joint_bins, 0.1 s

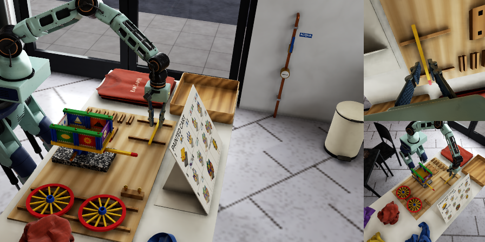R joints -19 59 -33 72 33 58 72, 644 1 60, 0 0 -100, -100 1 0, 26. Torso joints 364. Base. Camera 955 -1403 1070, -12 81 -57, 98 19 7

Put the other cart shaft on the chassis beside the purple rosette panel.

128 129 128 128 128 127 128 47 128 128 128 128
